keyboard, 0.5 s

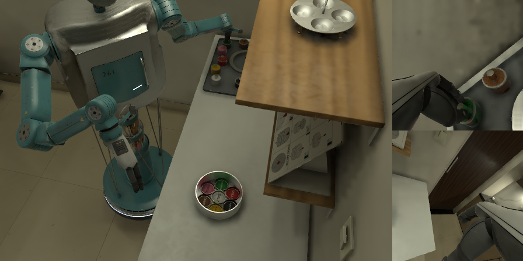R -212 927 584, 0 100 0, 47 0 -88, 96, tips 15 -12 123, 21 106 124, 4 106 125. L 153 1264 1672, 1 100 5, -13 5 -99, 11, tips 15 -33 124, 22 -59 126, 4 -59 125. Base. Camera 1319, -1 78 63, 100 2 0

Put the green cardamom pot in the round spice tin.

L> x11 thumb 0 -5 -1 index -1 4 -1 middle -1 -1 0
